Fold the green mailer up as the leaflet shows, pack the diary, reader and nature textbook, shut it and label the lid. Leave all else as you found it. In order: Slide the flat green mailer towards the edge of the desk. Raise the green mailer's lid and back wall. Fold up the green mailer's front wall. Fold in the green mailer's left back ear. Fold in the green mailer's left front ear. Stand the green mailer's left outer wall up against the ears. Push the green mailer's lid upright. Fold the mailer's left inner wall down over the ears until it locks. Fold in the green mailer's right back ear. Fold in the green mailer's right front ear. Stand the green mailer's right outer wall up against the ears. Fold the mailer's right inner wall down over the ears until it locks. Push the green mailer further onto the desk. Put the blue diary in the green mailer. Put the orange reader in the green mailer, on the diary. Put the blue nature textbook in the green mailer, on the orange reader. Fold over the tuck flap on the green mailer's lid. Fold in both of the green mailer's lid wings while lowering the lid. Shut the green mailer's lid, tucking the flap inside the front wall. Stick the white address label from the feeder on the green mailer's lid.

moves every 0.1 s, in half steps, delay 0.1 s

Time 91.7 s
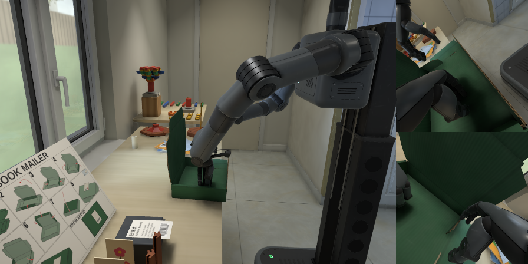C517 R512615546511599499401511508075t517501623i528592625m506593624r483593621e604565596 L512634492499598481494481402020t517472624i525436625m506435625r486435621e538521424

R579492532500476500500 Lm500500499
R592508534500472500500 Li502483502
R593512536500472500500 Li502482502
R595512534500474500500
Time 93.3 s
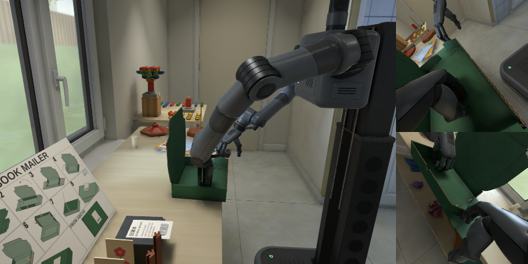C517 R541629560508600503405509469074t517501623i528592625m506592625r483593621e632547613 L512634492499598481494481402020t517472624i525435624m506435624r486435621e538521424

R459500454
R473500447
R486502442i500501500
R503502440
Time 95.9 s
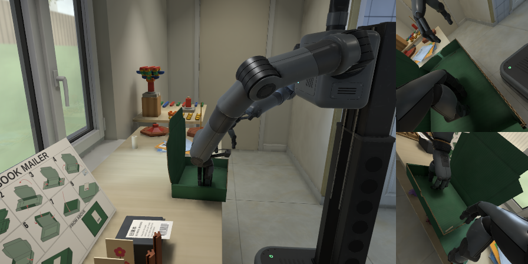C517 R533614549507600502405508469075t517501623i528593625m506593624r483593621e622552611 L512634492499598481494481402020t517472624i525436625m506435624r486435621e538521424

R515518546496506525500t500513500i499489500m500488500r501488500
R520522553494508531500t500512500i499489500m500488500r501488500
R521524548496510532500t500502500i500499500m500499500r500495500 Li502481502
R520524540497510533500t500514498i499493499m500496499r500496500
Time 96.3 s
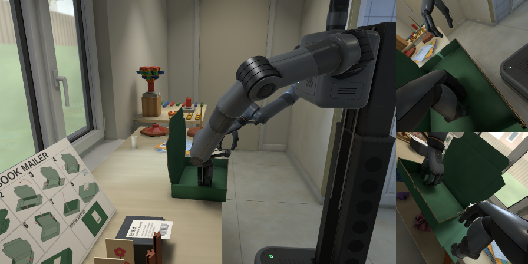C517 R537618559488599499404488474048t517515623i527580625m506579625r485579621e638549610 L512634492499598481494481402020t517472624i525436625m506435624r486435621e538521424

R520524533496510535500t500501500i500496500m500496500r500497500
R521526528496510532500t500502500i500495500 Li502481502
R520526523496510532500t500507500i500495500m500497500
R520526517497510533500t501521496i499488498m500495499
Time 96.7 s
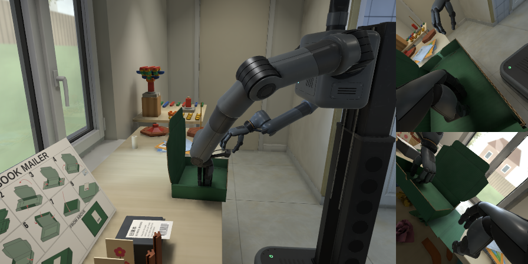C517 R541622565463593497409463481040t517519623i526576625m506575624r485575621e660554591 L512634491499598481494481402020t517472624i525435625m506435624r486435621e538521424

R522526511497510533500t500498500i500500499m500501500 Li502481502
R521528506496510532500i500504500m500501500
R518528499496510532500
R516526495496510532500
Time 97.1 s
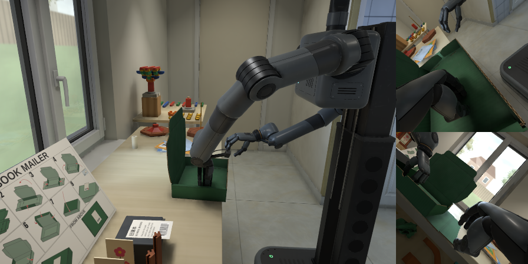C517 R546627567441580498420441489036t517522623i526574624m506575624r485575621e667560558 L512634491499598481494481402021t517472624i525435624m506435624r486435621e538521424

R517526488496508532500
R516526479496508532500e477512460
R513526470496510532500e477512478
R512526464494508531500e474516488
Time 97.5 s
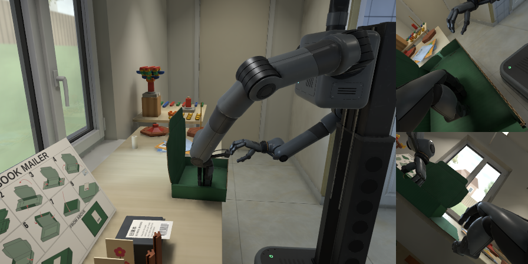C517 R549631563422563500437422497040t517519623i526575624m506575624r485575621e663563543 L512634491499598481494481402020t517472624i525435624m506435624r486435621e538521424

R508534463495506526500e470522500
R502544471497506520500e462526514
R494558485499504512500e456530532
R487568498e450532543
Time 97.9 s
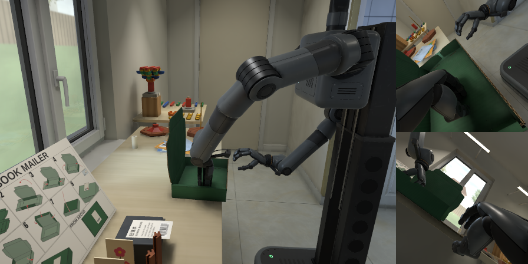C517 R551638556412547503453412502040t517519623i526575624m506575624r485575621e656568543 L512634491499598481494481402021t517472624i525434624m506435624r486435621e538521424

R476564502e444530541
R466552505e442524527
R455532506e448520513
R449514504e462512507
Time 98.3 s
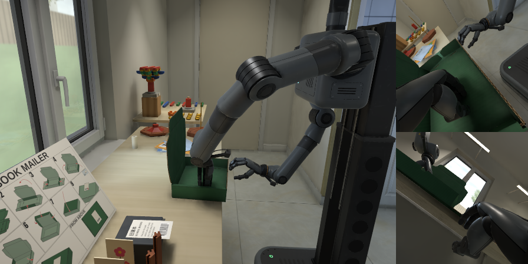C517 R545651557411546503454411502040t517519623i526575624m506575624r485575621e640575551 L512634491499598481494481402020t517472624i525435624m506435624r486435621e538521424

R460488503e496502502
R476468505e528490503
R485456504501496496500m500502501e544484508
R489454502500490493500
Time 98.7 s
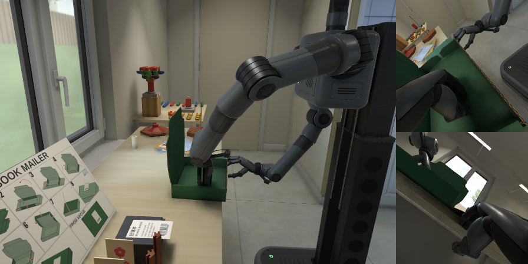C517 R539647558412547503453412502038t517519623i526574624m506573624r485575621e641575552 L511634491499598481494481402021t517472624i525434624m506435624r486435621e538521424

R489462502500480490500m500503501
R488472503501470488500i500505501m500501500 Li502482503
R488478503501466486500
R486480502500466483500i501507501m500499499
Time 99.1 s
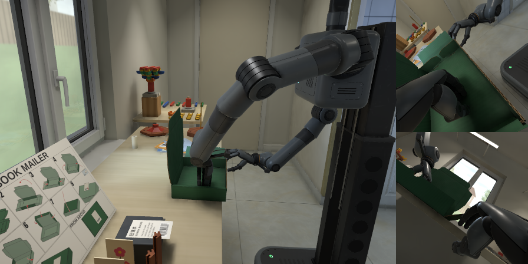C517 R538640558416554489447416492039t517519623i526572624m506576625r485575621e649572559 L511634491499598481494481402021t517472624i525435624m506435624r486435621e538521424

R485478496503468482500m500499500
R482474491505468484500
R480476490506468482500i501505500
R480480490507470480500
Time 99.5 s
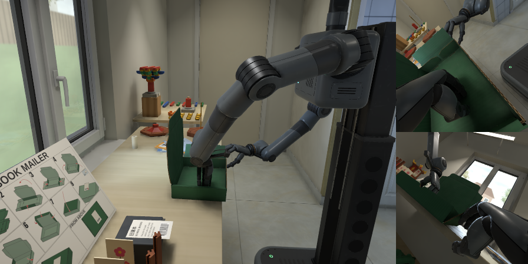C517 R536635557431566469440425473040t517519623i526576625m506575625r485575621e650567580 L511634492499598481494481402020t517472624i525435625m506435624r486435621e538521424

R478482486509470482500
R478484483510470483500
R476478485510472483500
R480470487509474484500
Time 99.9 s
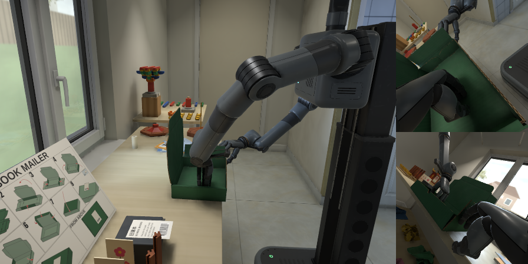C517 R533631554446575462439434456040t517519623i526575625m506575625r485575621e644562593 L511634492499598481494481402020t517472624i525435625m506435624r486435621e538521424

R483456492508476489500
R485448496507476490500
R481450496506472492500
R475462493505470494500i501506501
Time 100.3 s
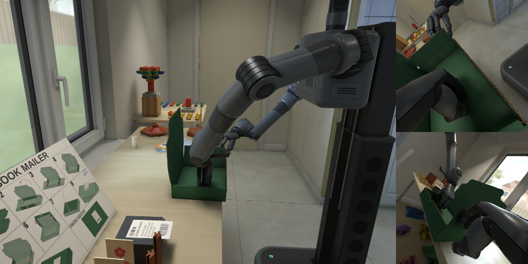C517 R530621553462583458444444439040t517519623i526574624m506575625r485575621e630549612 L511634492499598481494481402020t517472624i525435625m506435624r486435621e538521424

R471480485505470496500
R470498480505470496500
R469508474505470496500
R471514473505470496500
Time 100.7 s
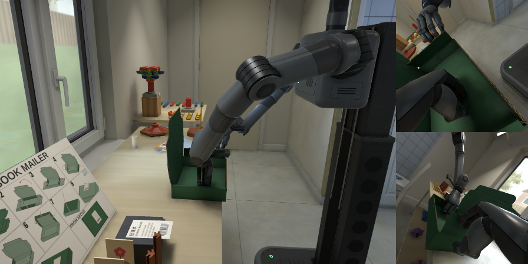C517 R526618550473585455456447427039t517519623i526574624m506575625r485575621e618544617 L511634492499598481494481402020t517472624i525435625m506435624r486435621e538521424

R475520473505470496500
R479526474505472496500i501507501
R482530477508474496500
R486530482511476496500
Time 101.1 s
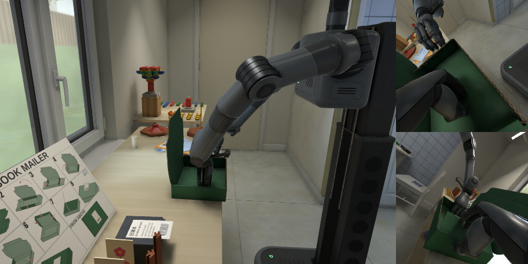C517 R522622546485587454473451417041t517519623i526577625m506575625r485575621e602544615 L511634492499598481494481402020t517472624i525435625m506435624r486435621e538520424

R488524486516480495500i500501500
R490518490524484495500i500496500m500502501
R492512491529488495500i500495499
R490510493533490493500m500502501
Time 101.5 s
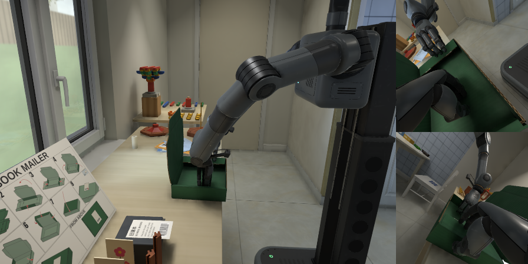C517 R520626544493594466484465408041t517518623i526578625m506574624r485575621e591542613 L511634492499598481494481402020t517472624i525435625m506435624r486435621e538521424

R490510493536492492500
R492510494535496494500
R496512492535498494500
R498516493535500494500
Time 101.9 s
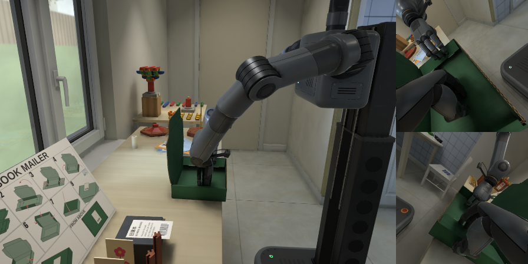C517 R520627543498600491488491401041t517518623i526575624m506575624r485575621e580534612 L511634491499598481494481402020t517472624i525435625m506435624r486435621e538521424

R496518495535500494500
R498518496532500494500
R497516498526500495500
R497514500519500494500
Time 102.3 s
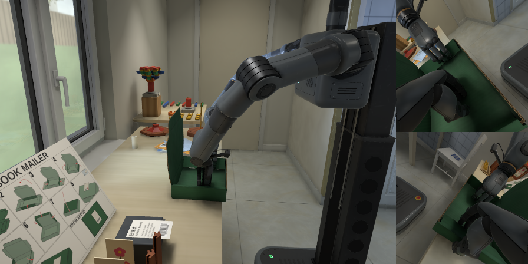C517 R520630543501599516488516402041t517518623i526575624m506576625r485575621e568525608 L511634491499598481494481402020t517472624i525435625m506435624r486435621e538521424

R496510502511500496500
hold
hold
R499504502501502498500t500502500i500498500r500497500
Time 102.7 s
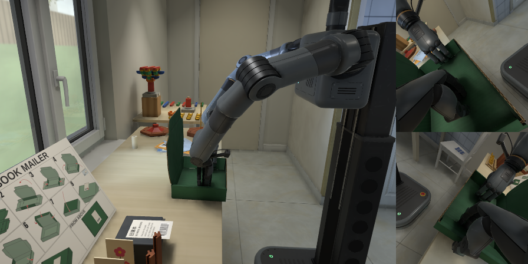C517 R519631544503597523488523403041t517518623i526575624m506576625r485575621e563522605 L511634491499598481494481402020t517472624i525435625m506435624r486435621e538521424

R497506500503502500500t500504500i500496500r500495500
R497506500504500498500i500496500r500495500
R497506500507500498500t500504500i500501500r500499500
R499508502507500498500t500503500
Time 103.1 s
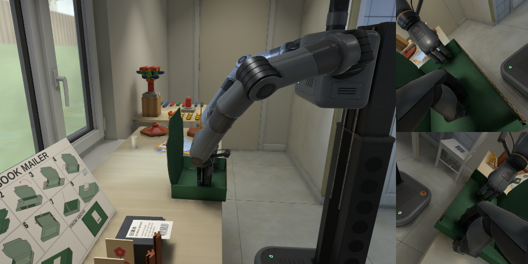C517 R519631544503597525488525404037t517522623i526573625m506576625r485572621e562522604 L511634491499598481494481402020t517472624i525435625m506435624r486435621e538521424

R500508500507500498500t500503500r500501500
R499508502t500503500 Li502482502
R497508500504500498500t500500501
Rt500505499i500496500m500497499r500499500
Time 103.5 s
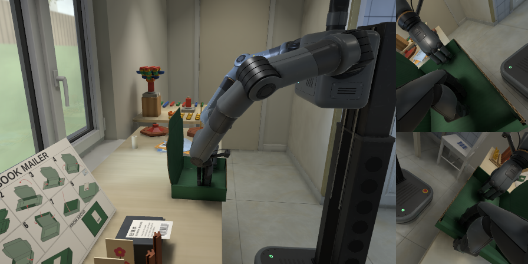C517 R519632544503596529488530405035t517524623i526575624m506576625r485573621e560520602 L511634491499598481494481402020t517472624i525435625m506435624r486435621e538521424

R499506502502500497500
R499506502t500506499i500496500m500497500 L506526492
R497506500501500498500
R499506502503500500500i500496499m500497499r500498500
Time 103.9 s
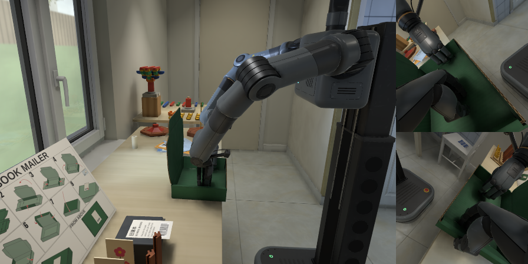C517 R520632544504595531488531406031t517526623i526573625m506574625r485573621e559520601 L511634492499598481494481402020t517472624i525435625m506435624r486435621e538521424

Rt501506499i500495499m500496499r500499500
R497504500501500498500t501507498i500495499m500496499r500499500
Rt501508498i500495499r500498500
R499504502497500500500t501509498i500494499
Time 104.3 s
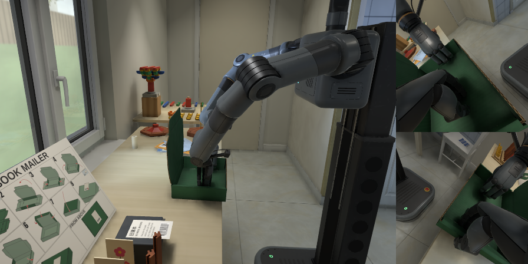C517 R520632545504594533488533406027t517528623i526571624m506572624r485571621e559520601 L511634492499598481494481402020t517472624i525435625m506435624r486435621e538521424

R498502503493500500500t501509498m500496499
R498502503490500500500t501510497i500494499r500498499
R499502504487500500500t502511497i500493499m500495499
R498502506486500502500t502511497r500498499
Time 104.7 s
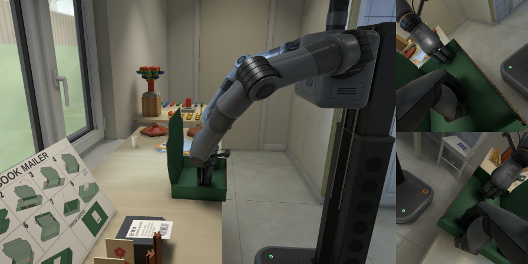C517 R520633545504597525488526404025t517530622i526570624m506572624r485570621e563523604 L511634492499598481494481402020t517472624i525435624m506435624r486435621e538521424

R498502506486500502500t502511497i499492498m500494498
R496502505488500503500t502512497i499491498m500493498
R496500505488500503500t502512497i499490498
R498502506487502500500t502513497r500498500
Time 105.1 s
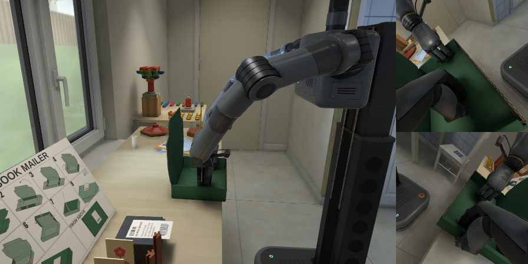C517 R520632546502599516488516402021t517532622i526569624m506570624r485569620e568526607 L511634491499598481494481402020t517472624i525435625m506435624r486435621e538521424

R498504506487502500500t502514496i499490498m500493499
R498504506487500500500t502515495i499488497m500493498r500498500
R498504506486500502500t502516495i499487497m500492498r500497500
R498504506486500502500
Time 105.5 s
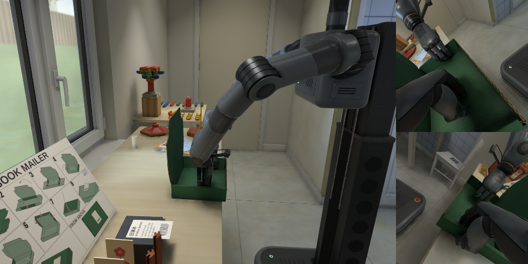C517 R520632546501600506488506401019t517534622i525568624m506569624r485569621e572529609 L511634491499598481494481402020t517472624i525435625m506435624r486435621e538521424

R498504506489500502500t502517494i499486496m500492497r500496499
R498504506489500502500t502518494i499485495m500491497r500495499
R498504506487502500500
R498504506487502500500t503519493i499484495m500490497
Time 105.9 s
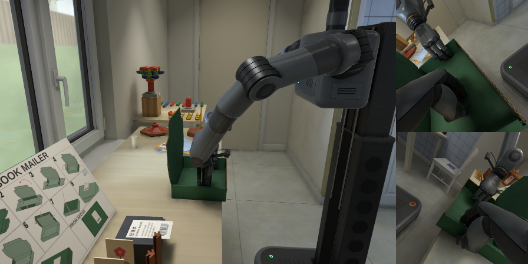C517 R520632546500600495488495401017t517535622i525567624m506569624r486568621e578534611 L511634491499598481494481402021t517472624i525435625m506435624r486435621e538521424

R497504508486500502500
R497504508486500502500t503521492i499483494r500494498
R497504508489500502500
R497504508492500501500t503522492i499481494m500489496
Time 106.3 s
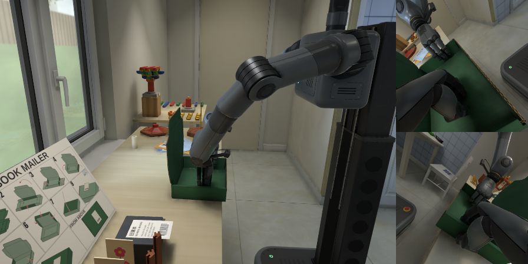C517 R520632546499599485488485402015t517536621i525567624m506569625r486568621e582538611 L511634491499598481494481402021t517472624i525435625m506435624r486435621e538521424

R497504508492502501500
Rt503523490i498480493m500488495r500493498
hold
Rt504523490i498478492m500487495
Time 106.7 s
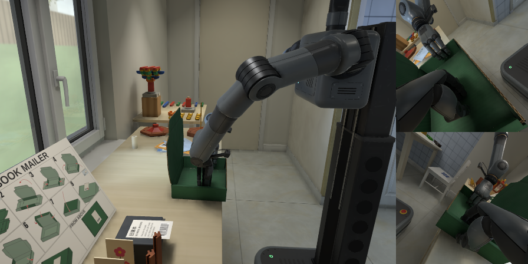C517 R520632547498598481488481402015t517537621i525568625m506569625r485569621e583539611 L511634491499598481494481402021t517472624i525435625m506435624r486435621e538521424

Rt504524490m500486495
R497502500500500500500t504525489i498477492
hold
hold
hold
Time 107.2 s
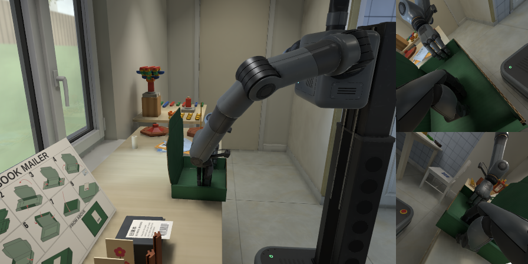C517 R520632547498598482489481402013t517537622i525566625m506567625r486567621e583539611 L511634492499598481494481402020t517472624i525435624m506435624r486435621e538521424

R497502500 Li502483503
hold
Ri499481492r500494498
Rt505527488i498480492m500488496
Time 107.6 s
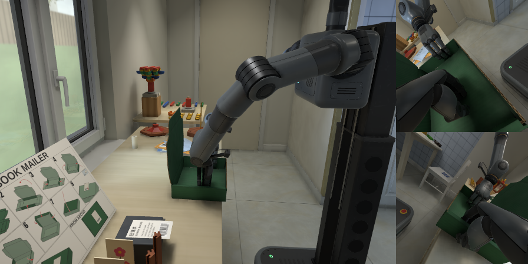C517 R520632547498598482488482402009t517538621i525563624m506565624r486566620e583539611 L511634492499598481494481402020t517472624i525435625m506435624r486435621e538520424

Rt504525489m500489496r500495499
R497502498504500498500t502512495i499491497m500496498r500498500
R496502495510500497500t500498500i500503500m500503500r500502501 Li502481502
R495504494518500496500
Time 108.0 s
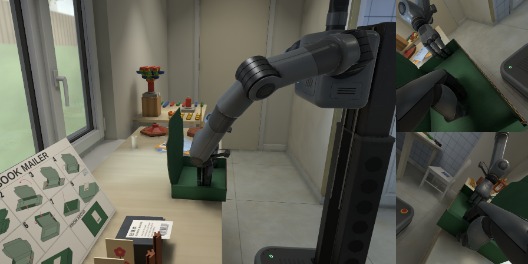C517 R521633547498599484488484402005t517540621i525560623m506562623r486563620e582538611 L511634492499598481494481402020t517472624i525436625m506435624r486435621e538520425

R496504489526500495500i500502501m500502501
R497502488531500496500
R497502488534500495500i500499501m500499501r500498500
R496504485532500494500i500498500m500498500r500497500
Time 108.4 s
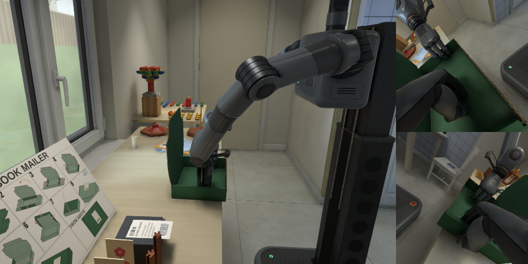C517 R520633547501600502488502401011t516536622i525563624m506564624r486565620e575532610 L511634492499598481494481402020t517472624i525435624m506435624r486435621e538521425

R496504485532500494500t500504499
R495504486528500496500t501506499
R496504489521500496500t501508499 Li502481503
R496502492514500498500t501509498
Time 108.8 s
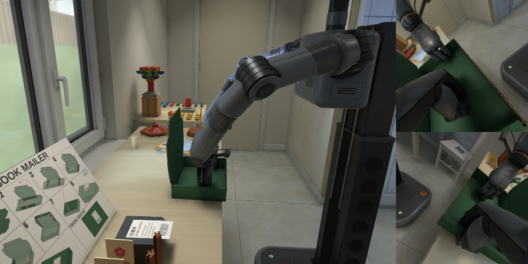C517 R520633546503596527488527405013t516532623i525561624m506563624r486562620e561522603 L511634492499598481494481402020t517472624i525435624m506435624r486435621e538520425

Rt501511497
Rt501511497
Rt501512496
Rt502512496
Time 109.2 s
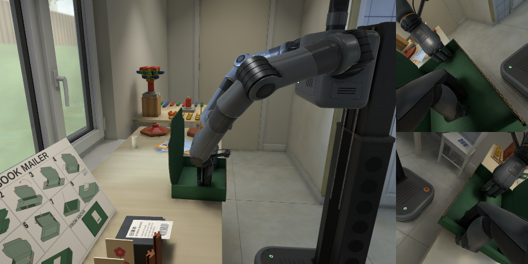C517 R520633546504595531487532406012t516534623i525561624m506563624r486562620e560521602 L511634492499598481494481402020t517472624i525435625m506435624r486435621e538520424

R496502492498500499500t502513496 Li502480502
R496502495493500500500t502513495
R498502496490498500500t502514495
R497502498487498500500
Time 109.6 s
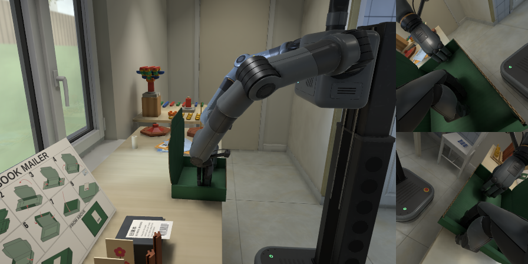C517 R520633546504595529487530405011t517535623i525561624m506563624r486562620e561521602 L511634492499598481494481402020t517472624i525435625m506435624r486435621e538520424

R497502498487500500500t502514495
R497502498489500502500
R498502496492500501500
Rt501513495
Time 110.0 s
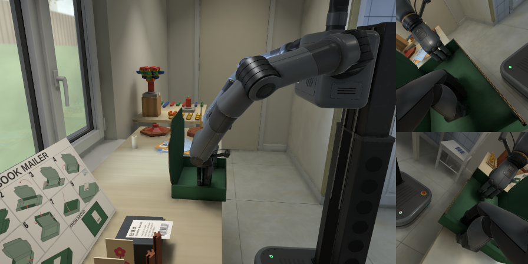C517 R520633547503598521488522403008t517538622i525562624m506563624r486562621e565524606 L511634492499598481494481402020t517472624i525435624m506435624r486435621e538521424

Rr500499499
Ri500499499 Li502480503
Rt502513495m500499499r500498499
Rt502511495i500501499m500501499r500500499
R496500492
R496496492t502510496
R496494492
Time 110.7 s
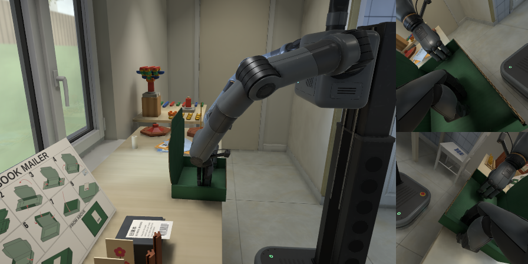C517 R520633547503598520488520403009t517539621i525563623m506564623r486563620e566525606 L511634492499598481494481402020t517472624i525436625m506435624r486435621e538520424

R496490492t502509496 Li502479502
R496484492
R496466492i500500501m500500501
R496446492r500500501
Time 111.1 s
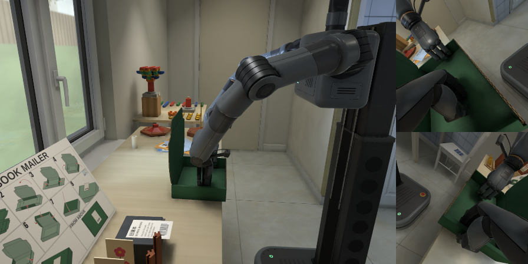C517 R520631547503598520488520403009t517538621i525563623m506564623r486563619e566524607 L511634492499598481494481402020t517472624i525435625m506435624r486435621e538520424

R492442494501500498500t501508497 Li502479502
R484452498503500500500
R476472505506500499500t500503500
R470492510510500497500t499489504i500501500r500501500
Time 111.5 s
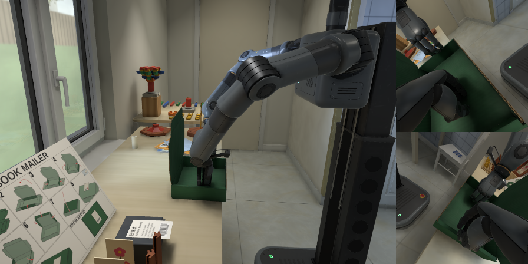C517 R518619547502597522487522403002t518545618i525563624m506564624r486563620e566515609 L511634491499598481494481402021t517472624i525434625m506435624r486435621e538520424

R470504510510500497500t499486505m500501500
R474508511507500498500t499486504r500502500
R484514508504500498500i500501500
R491522506
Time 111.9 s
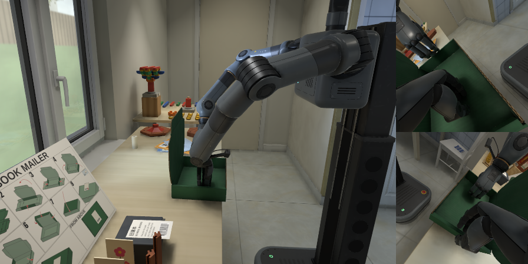C517 R513620549504596527488528405016t517532623i525564624m506565624r486565620e563515606 L511634491499598481494481402021t517472624i525434625m506435624r486435621e538520424

R496524505t500498500
R497524508 Li502481502
R497524510m500503503
Rm500505504
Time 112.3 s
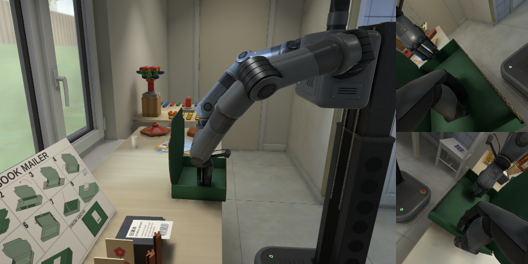C517 R513622548503596527488527404017t517529623i525565624m506561621r486565620e562517605 L511634491498598481495481402021t517472624i525433625m506435624r486435621e538521424

Rm500506505 Li502483502
Rm500507505
Rm500508506
Rm500509506 Li502483502
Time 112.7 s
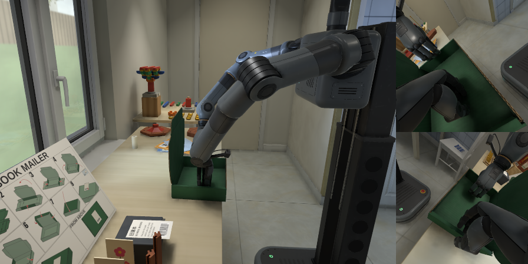C517 R513622548503596527488527404017t517529623i525565624m506560621r486565620e562517605 L511634491498598481495481402021t517472624i525433625m506435624r486435621e538521424

R499512514m500510507 L505522494i501484502
R499502514m500512507 L506514495497502500500
R496482515501504498500m500512506 L504506501504498501500
R494460518m500510505 L501500508516496502500i501486502
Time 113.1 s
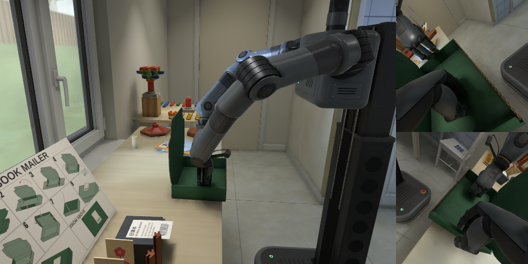C517 R513621549504596527488527405020t517529623i525565624m506565625r486565620e562516606 L511633491498598482495482402022t517472624i525432625m506435624r486435621e538520424

R486452532499512502500m500503501 L498494516525492507500i501487502
R477464558496524505500m500494497 L494492518530488507500i501495501
R472478577492530507500m500493496 L494490521531484509500i499509499
R469486584492532507500m500494497 L493492522531482509500i499514498
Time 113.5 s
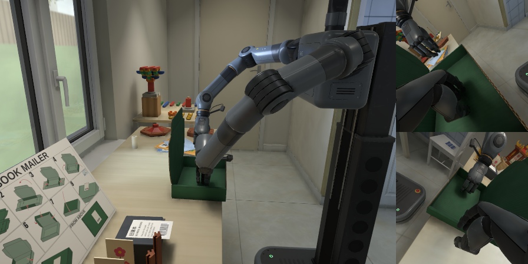C517 R508612561505597523472524407021t517529623i525565624m506568626r486565620e570510613 L510632496494600504504504400027t517472624i526422627m506435624r486435621e546531412

R466490587492534507500 L492492524528480509500i499513498
R465490586492534507500 L490492520527476508500
R463490585492536507500 L493492520524474505500i500503499
R466490585492536507500 L494494521521472506500
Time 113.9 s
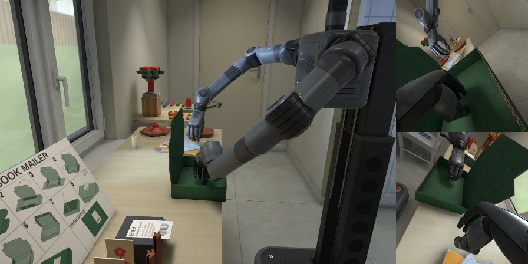C517 R500609580505599516447516417020t517529623i525565624m506565625r486565620e577511618 L508630502487597522520524405021t517472624i525435625m506435624r486435621e558544406

R468490586492534507500 L493494525520470507500
R468490586492534507500 L493494525518468506500
R466490585492534507500 L493492522515466504500
R466490585492536507500 L493492522513466502500
